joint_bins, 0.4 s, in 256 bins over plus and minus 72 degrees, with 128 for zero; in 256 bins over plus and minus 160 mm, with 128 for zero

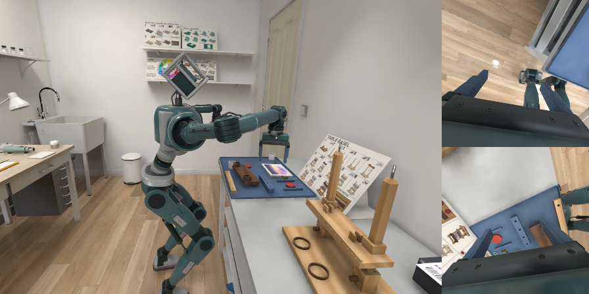R joints 131 70 -120 105 -75 96 144, 410 -376 194, -1 0 -100, -93 38 1, 100. L joints 98 82 -88 128 97 -97 46, 330 332 135, 0 0 -100, 0 -100 0, 110. Torso joints 320. Base. Camera -78 -1216 514, 27 92 -28, 96 -27 3

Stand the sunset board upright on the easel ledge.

124 124 129 126 127 124 120 132 125 115 128 123 127 132 135 148 128 128 128 128
